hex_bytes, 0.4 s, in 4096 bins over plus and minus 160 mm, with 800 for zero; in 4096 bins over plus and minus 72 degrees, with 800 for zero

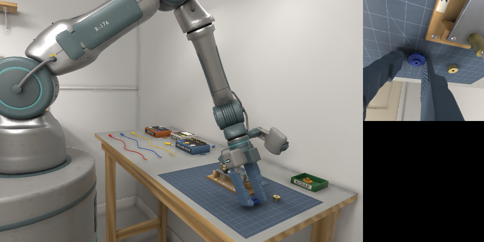R 230 322 648, 36 88 -31, 83 -15 54, 37. Base. Camera 344, 1 17 98, 100 -4 0

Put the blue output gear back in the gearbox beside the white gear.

7FD7FF7FB800800800FF6800800800
